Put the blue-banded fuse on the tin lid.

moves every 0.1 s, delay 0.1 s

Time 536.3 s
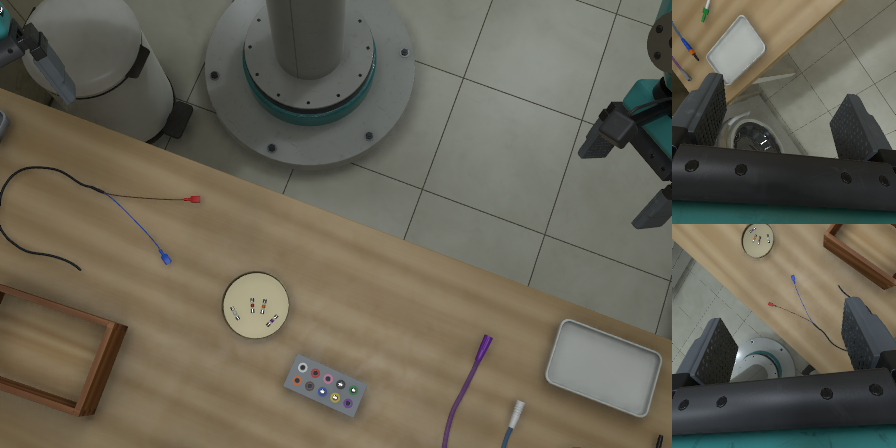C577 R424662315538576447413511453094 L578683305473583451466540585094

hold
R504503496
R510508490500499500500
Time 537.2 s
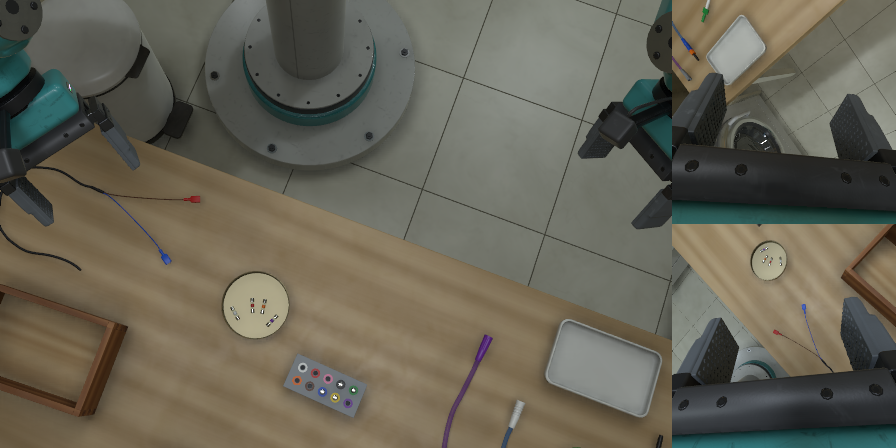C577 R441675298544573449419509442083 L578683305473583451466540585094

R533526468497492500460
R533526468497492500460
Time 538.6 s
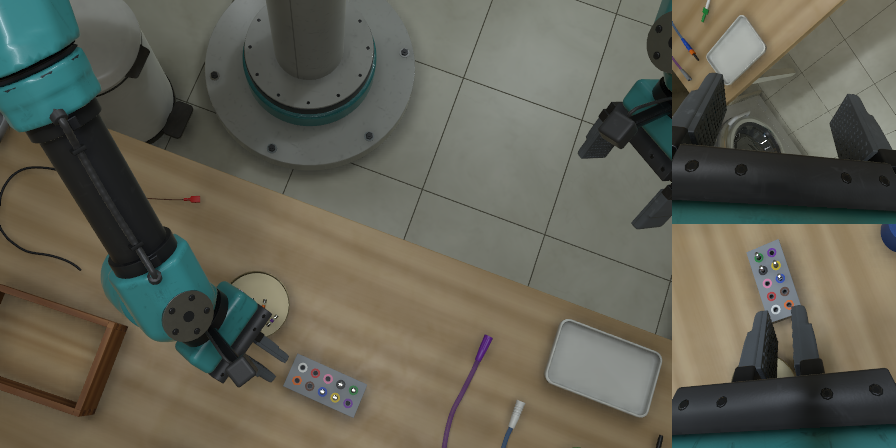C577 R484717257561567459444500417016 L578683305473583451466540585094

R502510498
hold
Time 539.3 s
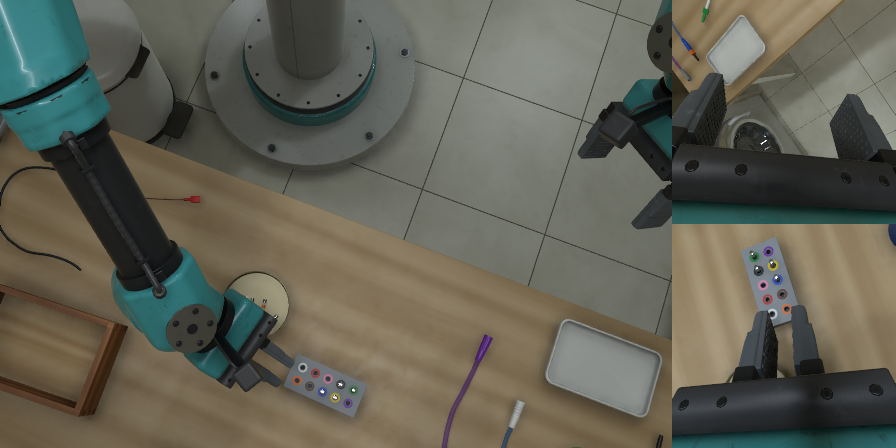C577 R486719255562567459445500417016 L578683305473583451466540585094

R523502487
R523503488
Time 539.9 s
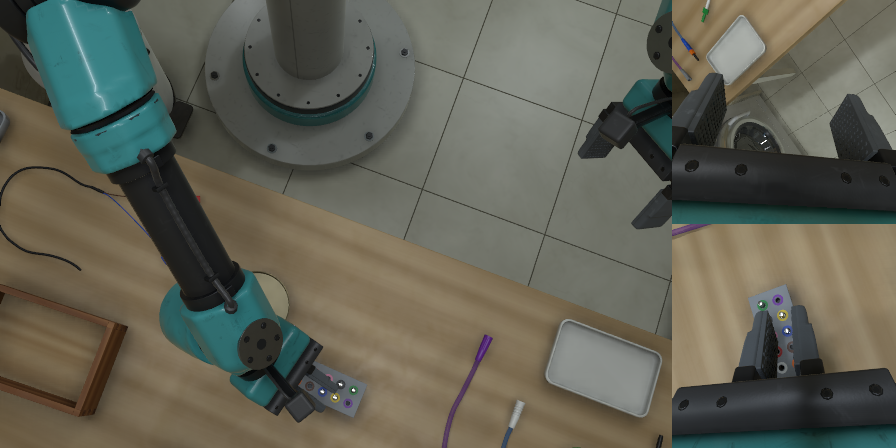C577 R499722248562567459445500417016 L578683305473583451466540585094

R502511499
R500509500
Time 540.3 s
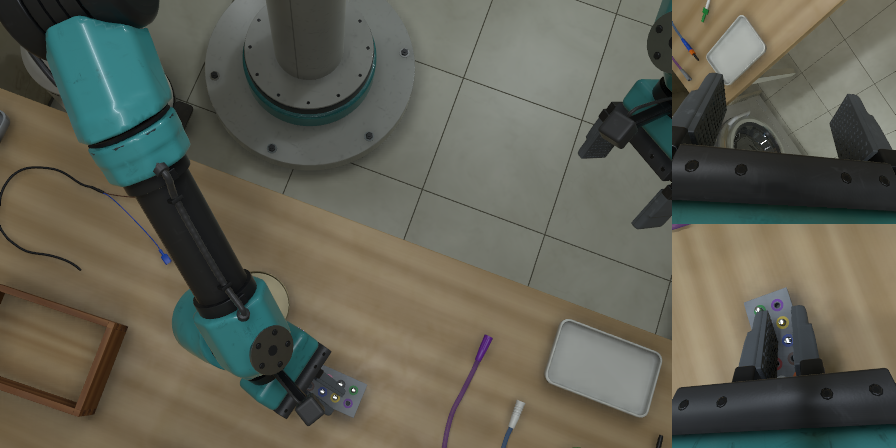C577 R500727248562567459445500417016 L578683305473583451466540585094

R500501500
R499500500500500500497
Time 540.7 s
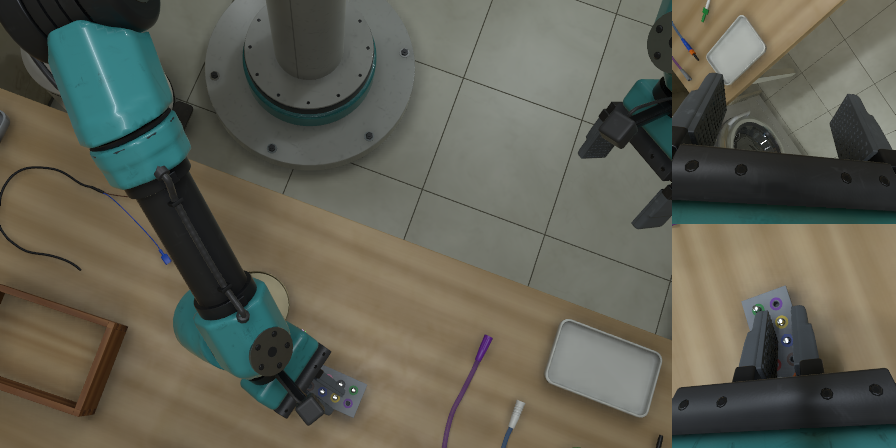C577 R500727248562567459445500417013 L578683305473583451466540585094

hold
R500500500500500500497
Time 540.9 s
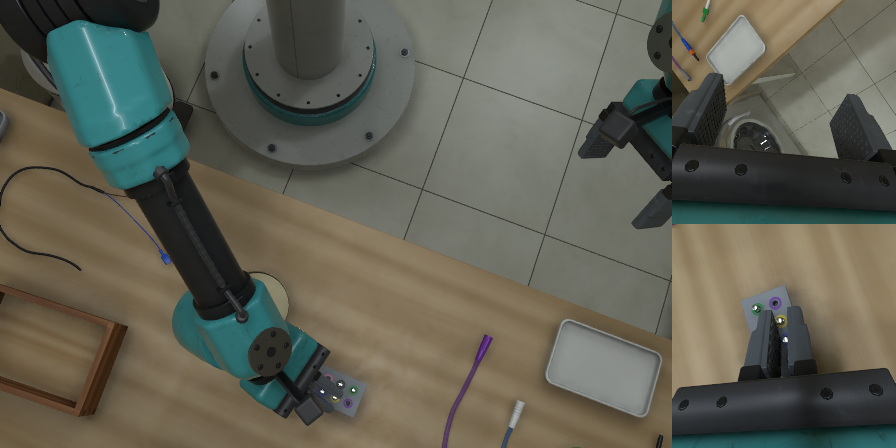C577 R500727248562567459445500417010 L578683305473583451466540585094

R500500500
R500500500500500500497
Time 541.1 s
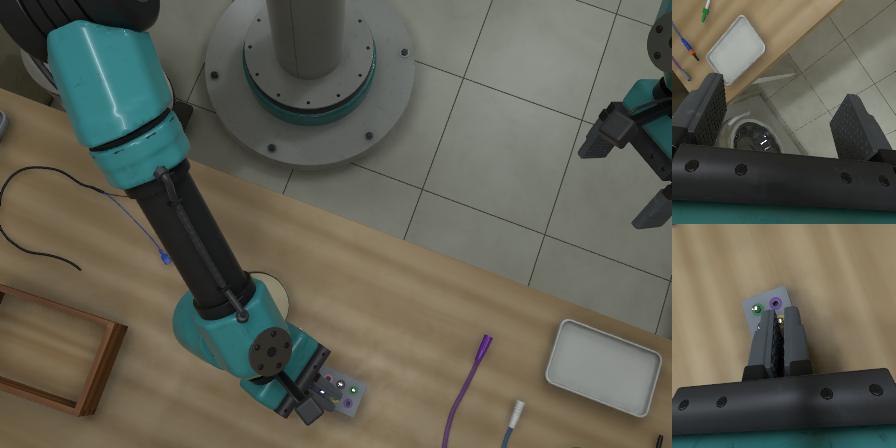C577 R500727248562567459445500417005 L578683305473583451466540585094

hold
hold
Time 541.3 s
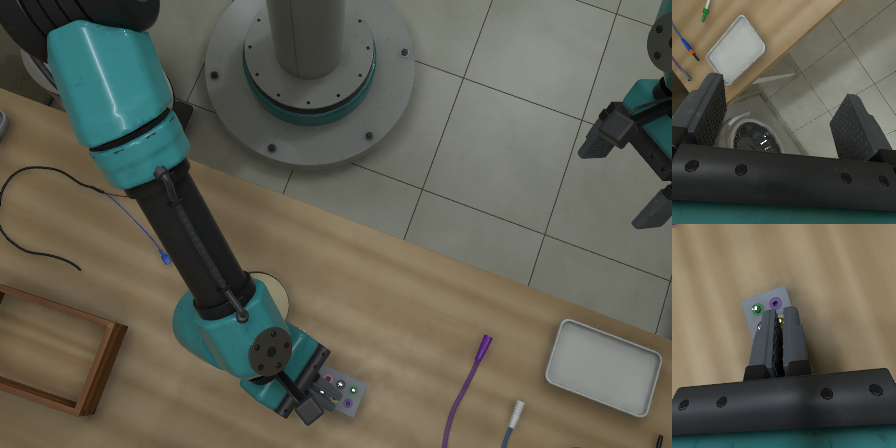C577 R500727248562567459445500417004 L578683305473583451466540585094

R500500500500500500508
hold
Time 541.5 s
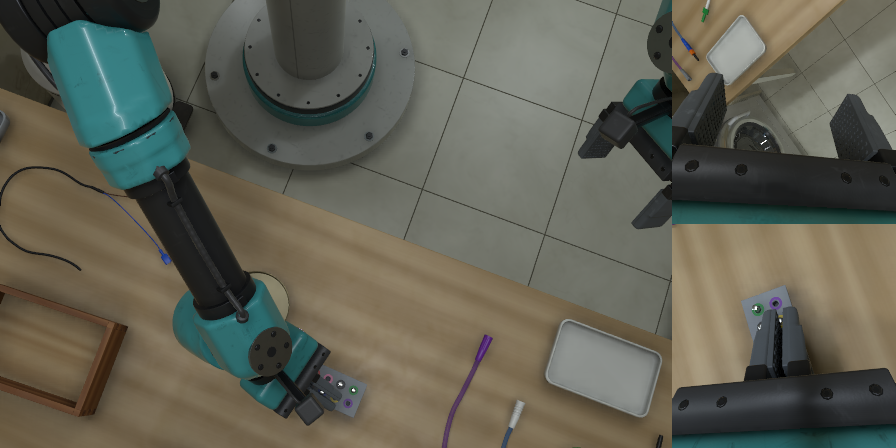C577 R500727248562567459445500417004 L578683305473583451466540585094

hold
hold
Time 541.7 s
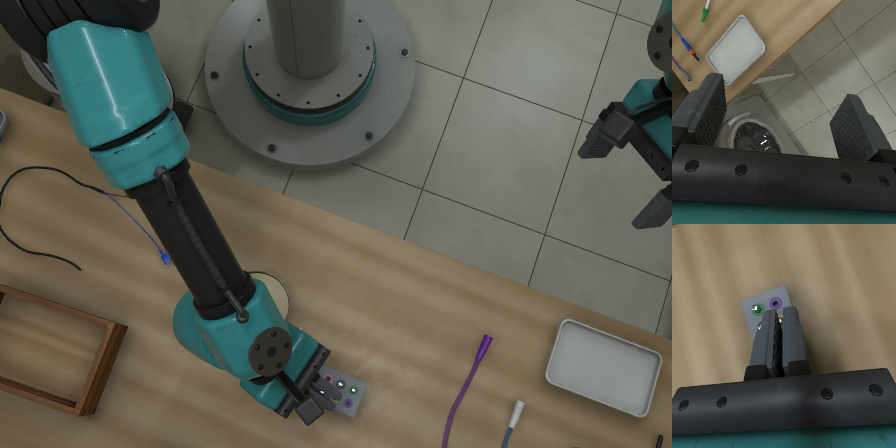C577 R500727248562567459445500417004 L578683305473583451466540585094

hold
R500495500
R500490500
R500485500
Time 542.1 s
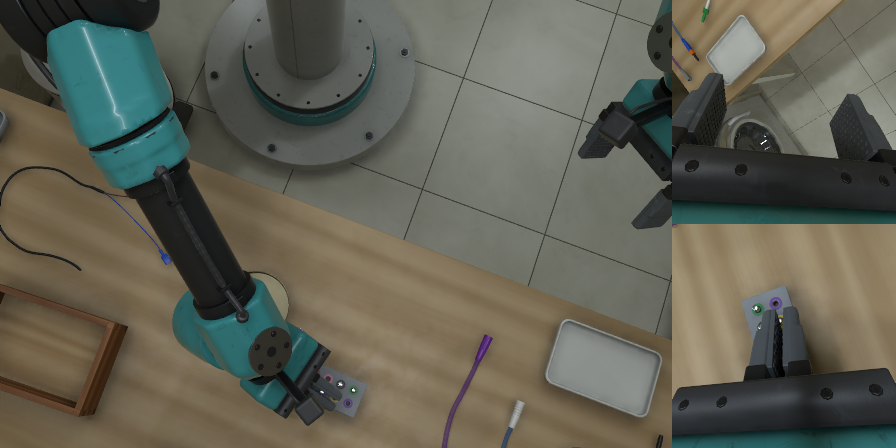C577 R500726248562567459445500417004 L578683305473583451466540585094

R500482501500499500500
R496481506500497500500
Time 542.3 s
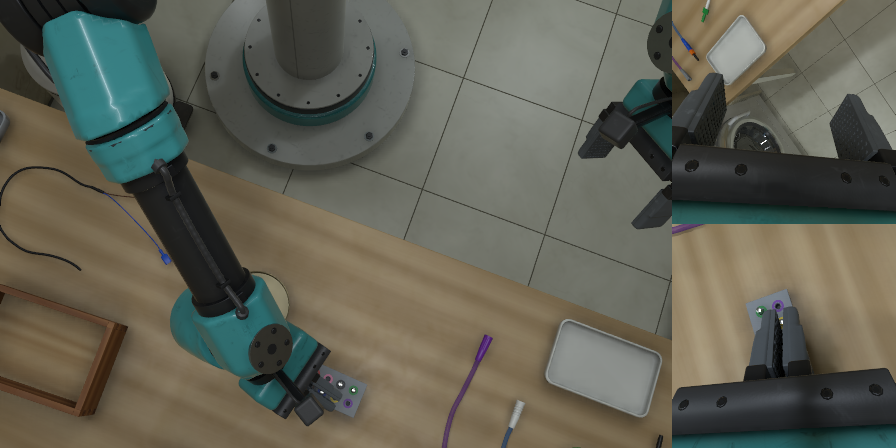C577 R500722248562567459445500416004 L578683305473583451466540585094

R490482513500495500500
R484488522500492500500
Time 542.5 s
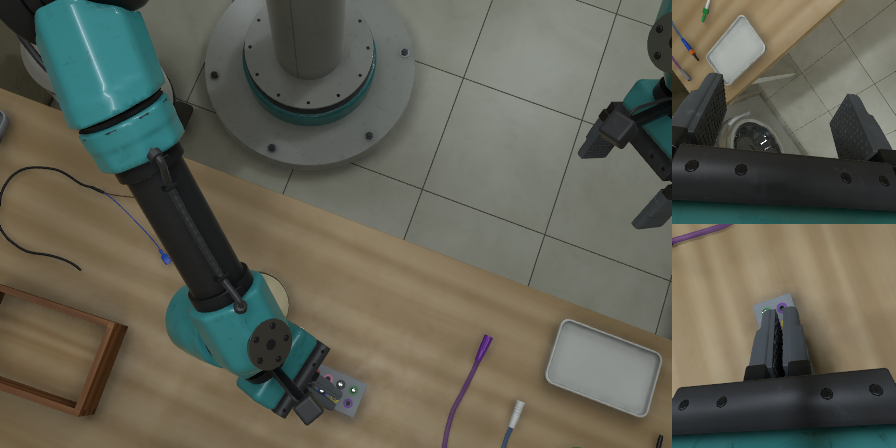C577 R499718250563567461447500415004 L578683305473583451466540585094

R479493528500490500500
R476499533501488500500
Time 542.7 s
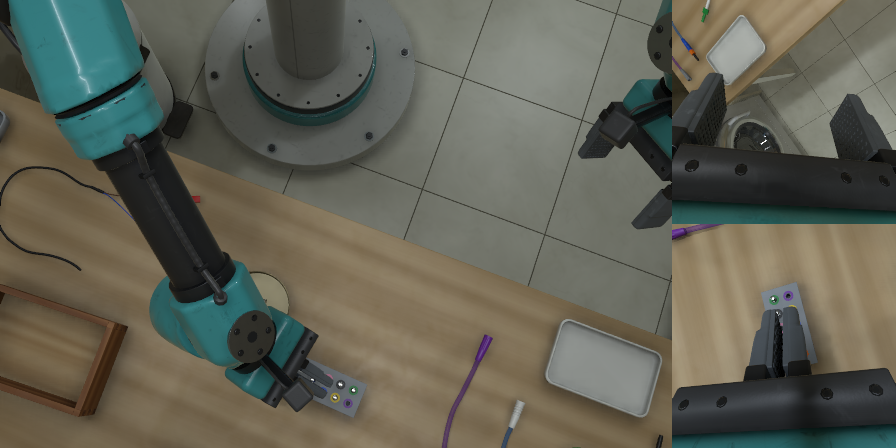C577 R495716255566567465453500412004 L578683305473583451466540585094

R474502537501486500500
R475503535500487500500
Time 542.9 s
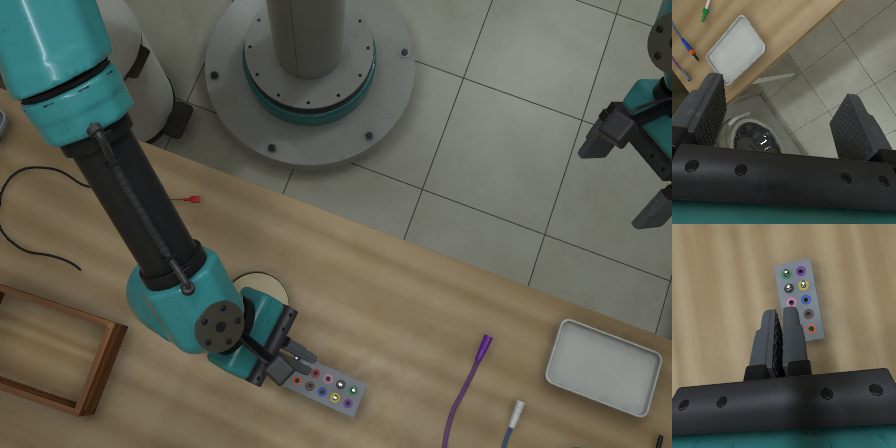C577 R489716262568567471461500408004 L578683305473583451466540585094

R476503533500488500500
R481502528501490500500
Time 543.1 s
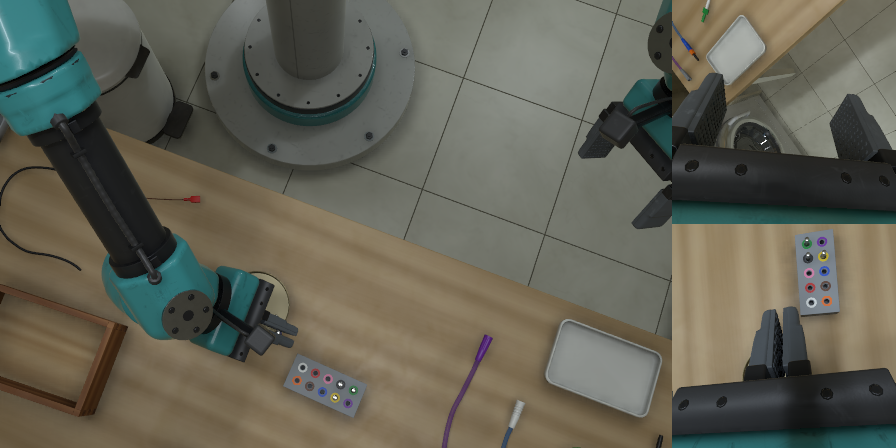C577 R484716270571567477470499405004 L578683305473583451466540585094

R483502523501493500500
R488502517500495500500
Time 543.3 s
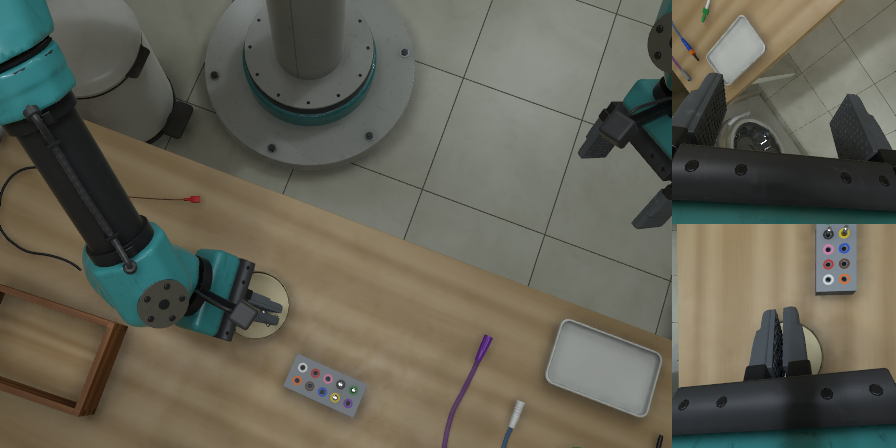C577 R480717276572567482476500403004 L578683305473583451466540585094

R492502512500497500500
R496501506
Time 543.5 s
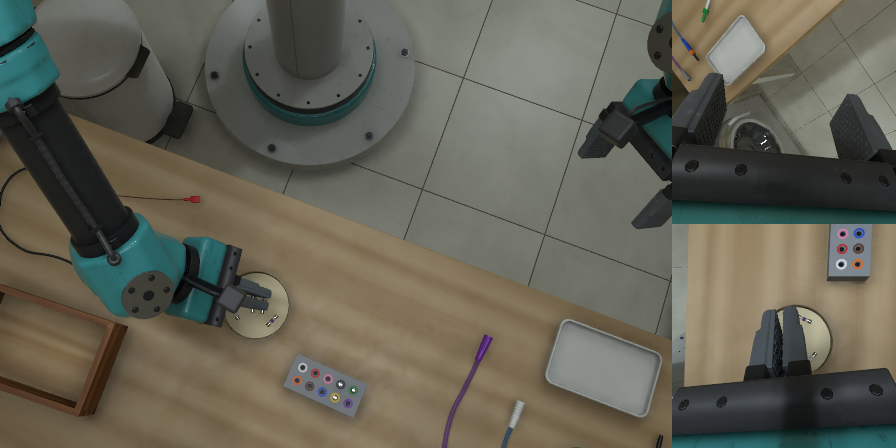C577 R477717279573567484479500402004 L578683305473583451466540585094

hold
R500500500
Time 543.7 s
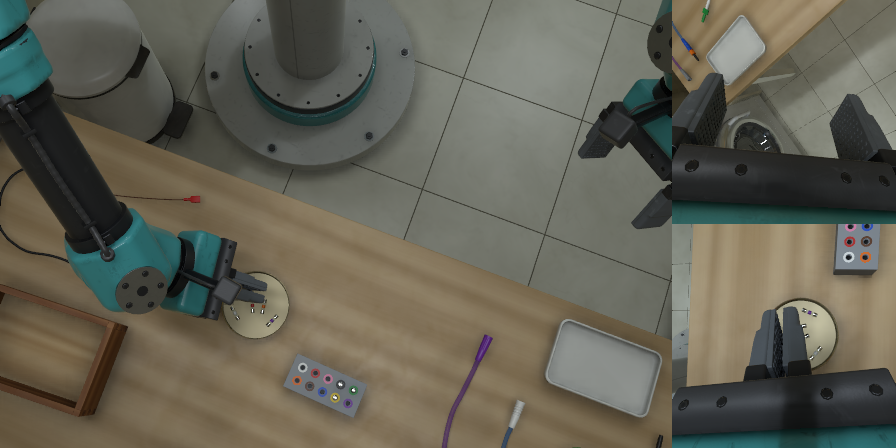C577 R477717280573567485479500402004 L578683305473583451466540585094

hold
R500501500501500501500
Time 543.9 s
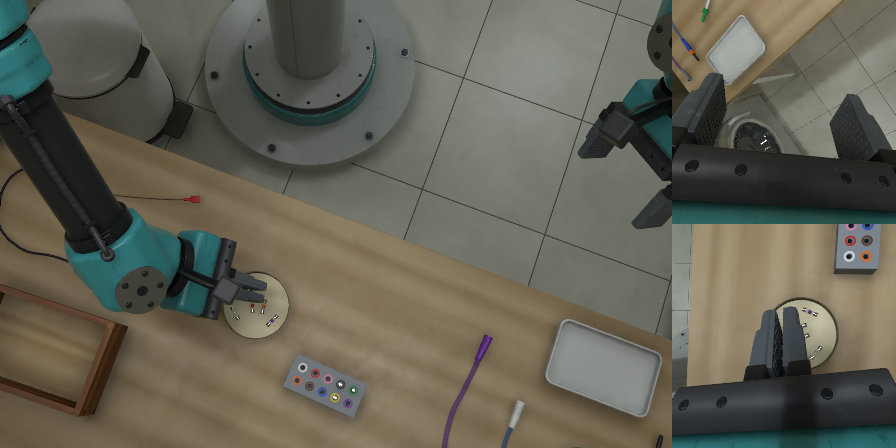C577 R477717280573567485480500402004 L578683305473583451466540585094

R502506503502500506500
R504510506503500512500
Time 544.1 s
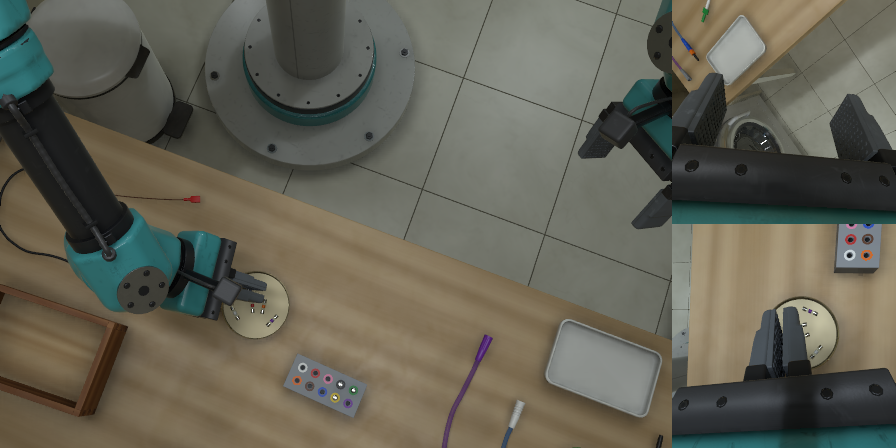C577 R477719280570570486480501402004 L578683305473583451466540585094

R505511507503500515500
R504511506503500517500
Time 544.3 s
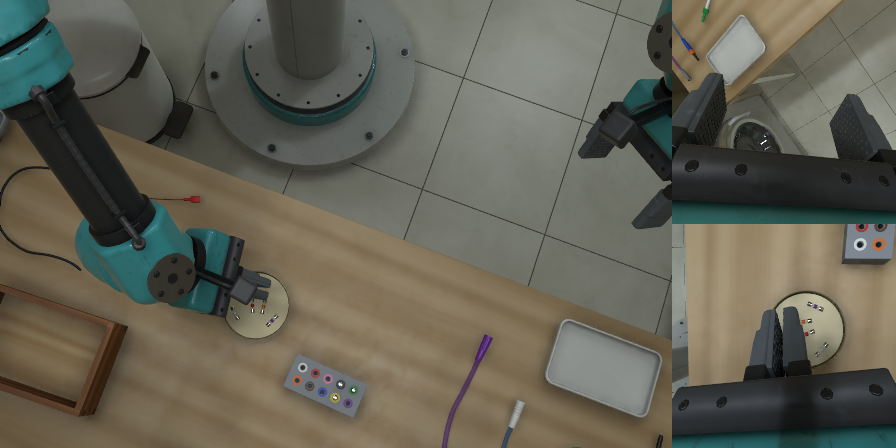C577 R478721282562577488480501402004 L578683305473583451466540585094

R504512505503500517500
R503512504503500516500
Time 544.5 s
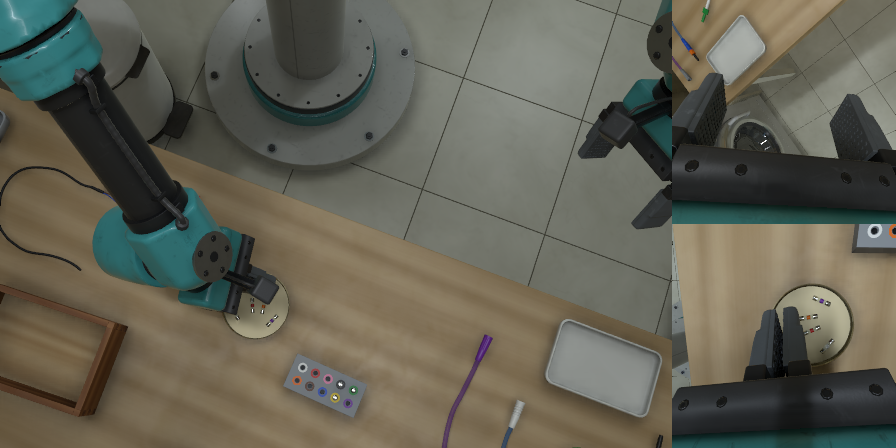C577 R479723283552585490480500402004 L578683305473583451466540585094

R503513503503500516500
R502512502502500514500
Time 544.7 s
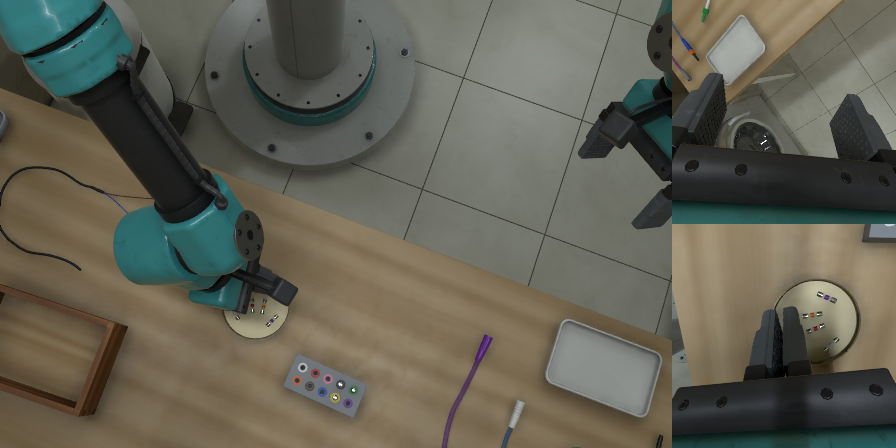C577 R479726284542590492480500402004 L578683305473583451466540585094

R502511502502500509500
R501509501501500505500
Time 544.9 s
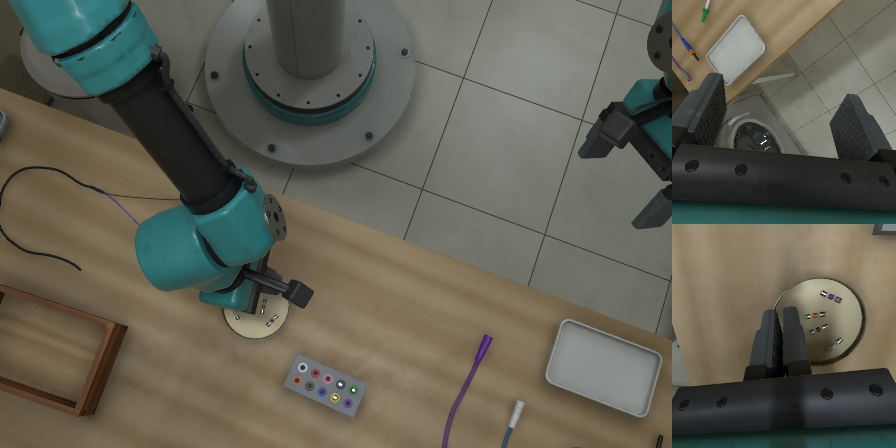C577 R480728284535593493480500402004 L578683305473583451466540585094

R500507500
R500505500
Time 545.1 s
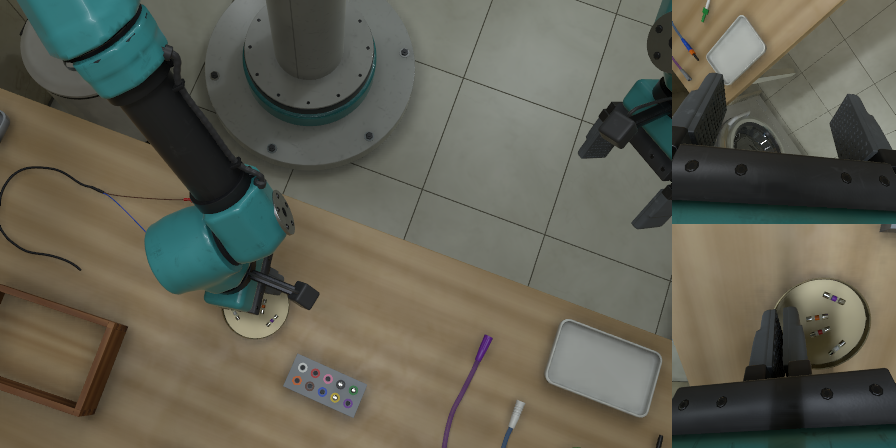C577 R480730284533594493480500402004 L578683305473583451466540585094

hold
hold
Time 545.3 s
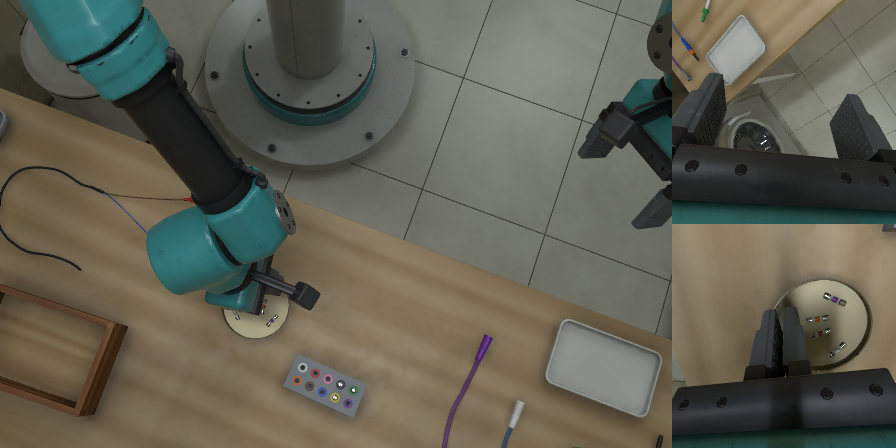C577 R480730284533594493480500402004 L578683305473583451466540585094

R500501500500500500512
hold
hold
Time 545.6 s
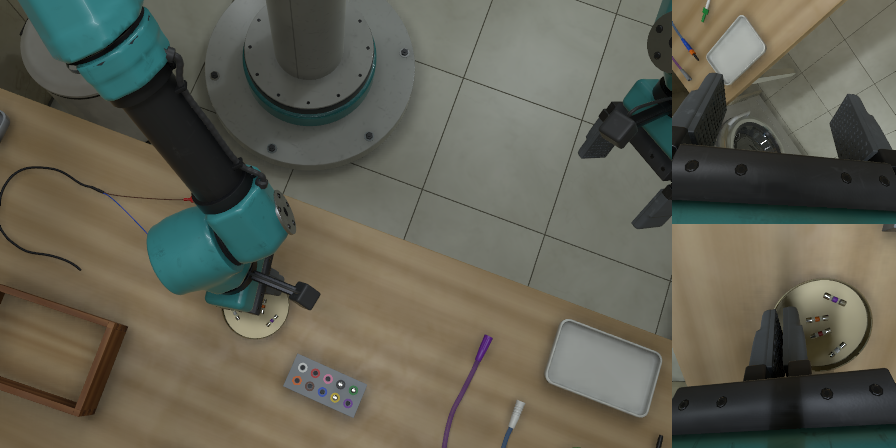C577 R480730284533594493480500402009 L578683305473583451466540585094

hold
R500498500
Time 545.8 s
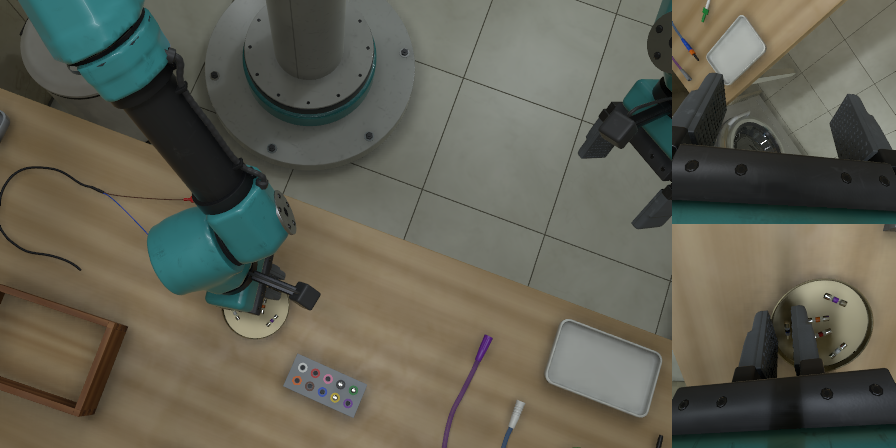C577 R480731284533594493480500402016 L578683305473583451466540585094

R499490500499500498500
R498480500499500495519
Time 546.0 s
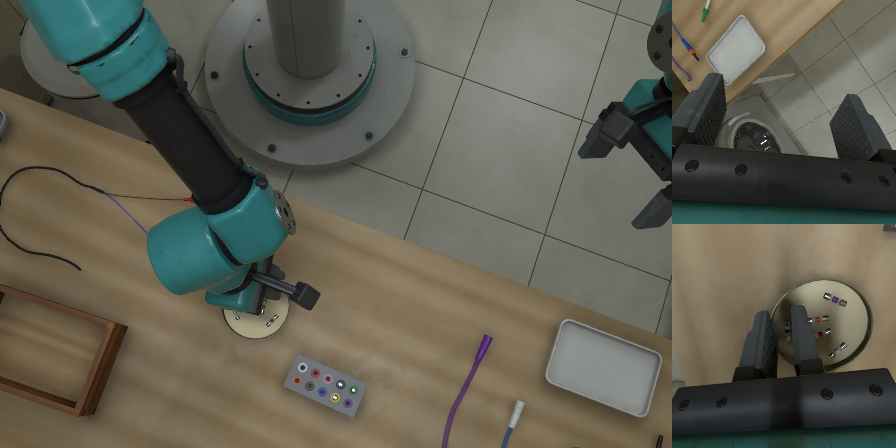C577 R480730284534594493480500402016 L578683305473583451466540585094

R494471501498500490500
R489466502497500485533
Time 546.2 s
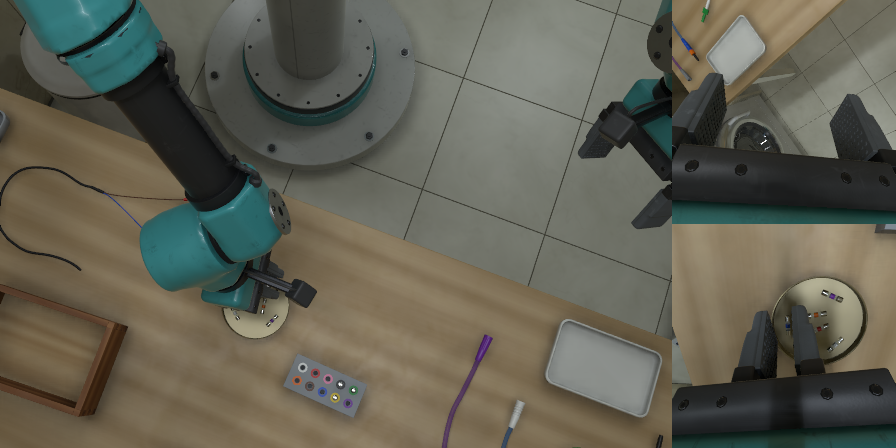C577 R479725284538592492480500402026 L578683305473583451466540585094

R483466504497500483500
R481469504497500482535
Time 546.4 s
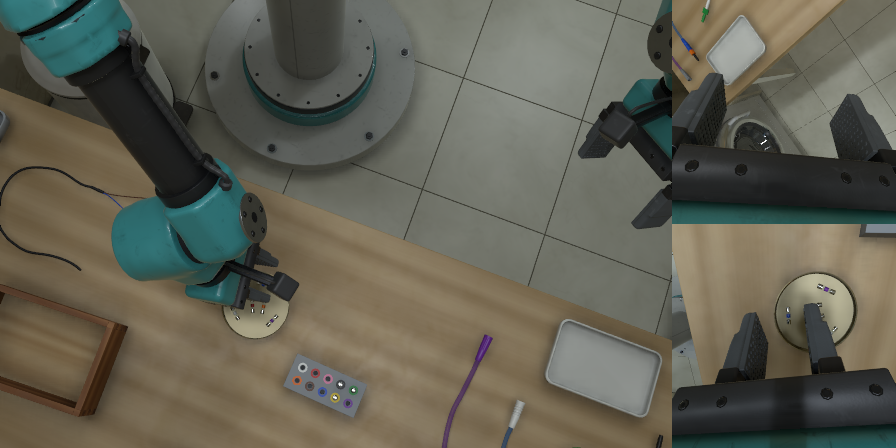C577 R476717285549587490480500402044 L578683305473583451466540585094

R481473504497500484500
R483478503497499487536
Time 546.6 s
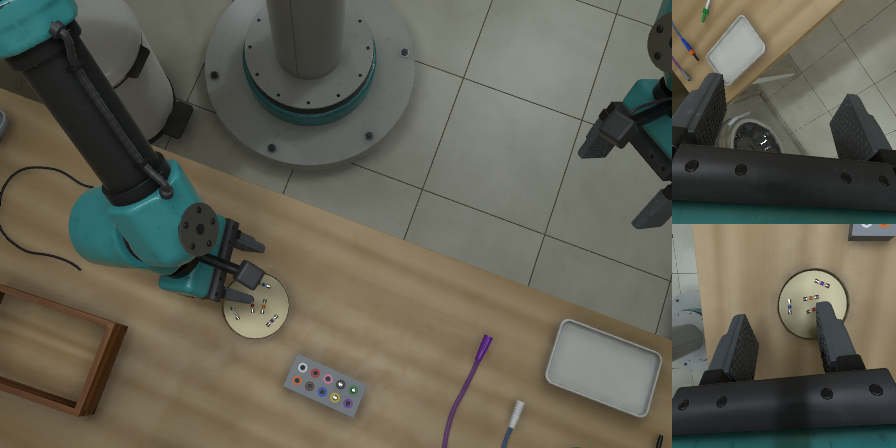C577 R472711286559579487479500402062 L578683305473583451466540585094

R486482503498499490500
R490488502499500493500
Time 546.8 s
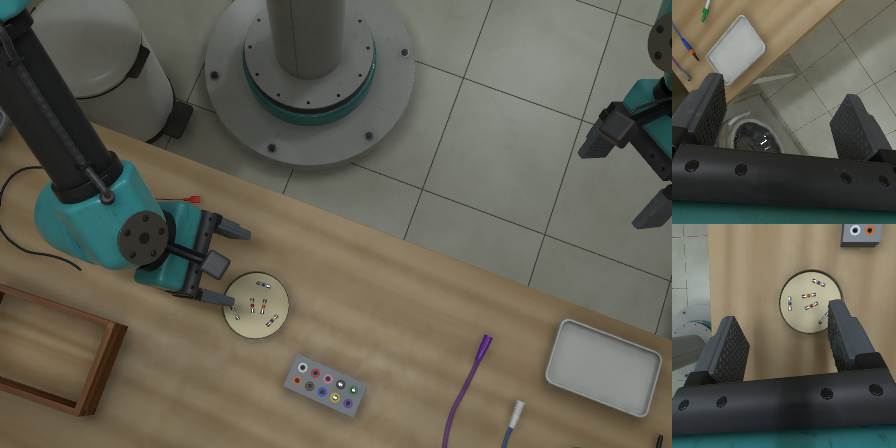C577 R468706286566574486480499402080 L578683305473583451466540585094

R494493501
hold
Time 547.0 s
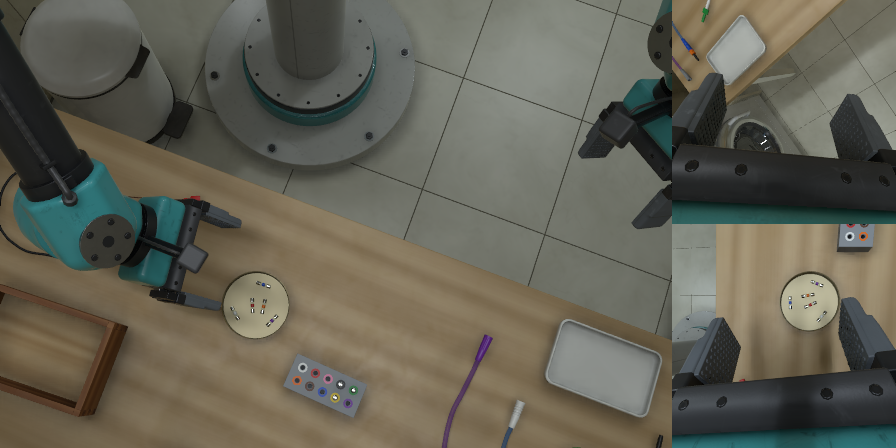C577 R466704287569571485480500402093 L578683305473583451466540585094

hold
hold
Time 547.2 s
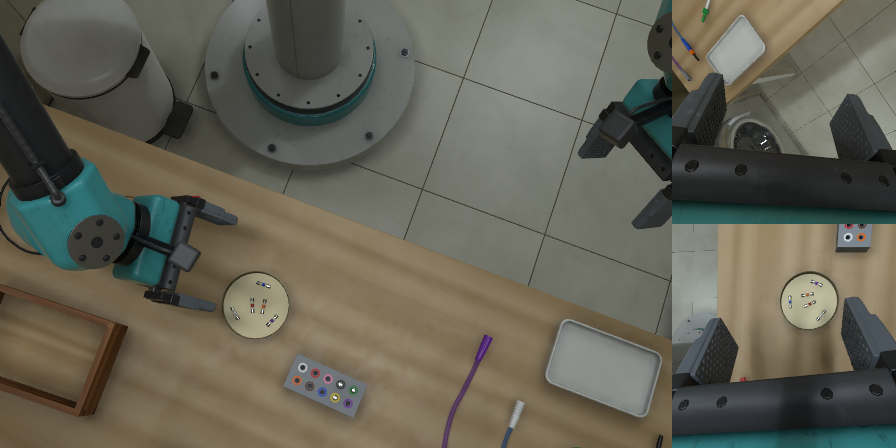C577 R466704287569571485480500402093 L578683305473583451466540585094

hold
hold
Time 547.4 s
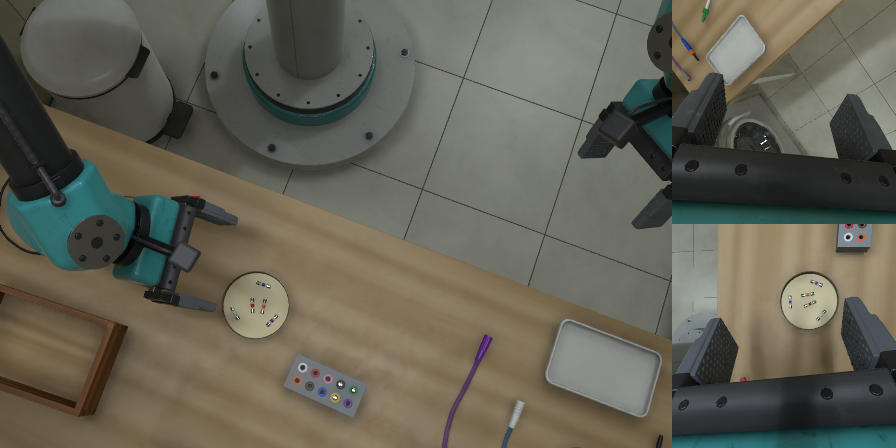C577 R466704287569571486480500402093 L578683305473583451466540585094

hold
hold
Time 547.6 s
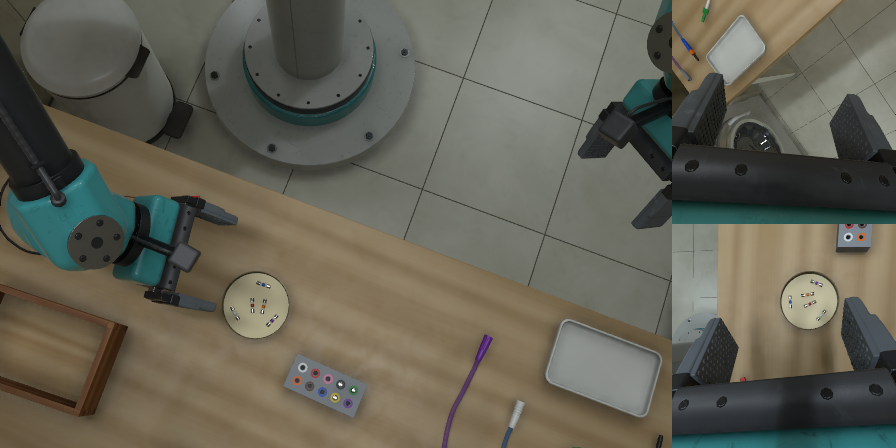C577 R466704287569571486480500402093 L578683305473583451466540585094

hold
hold
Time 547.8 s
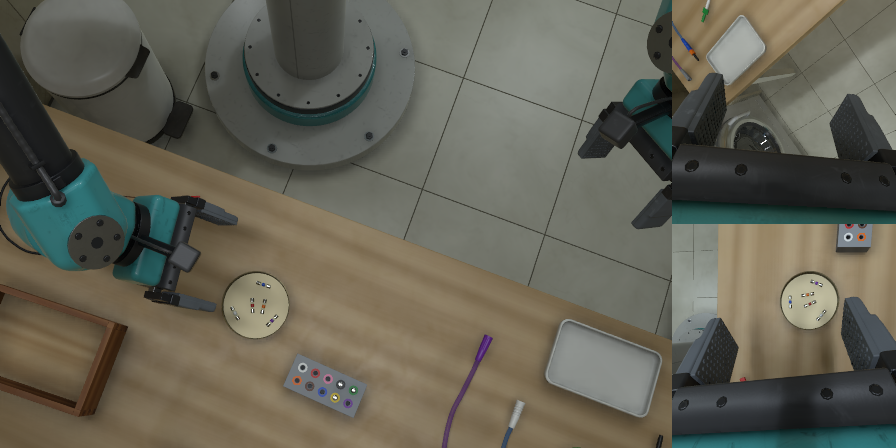C577 R466704287569571486480500402093 L578683305473583451466540585094

done
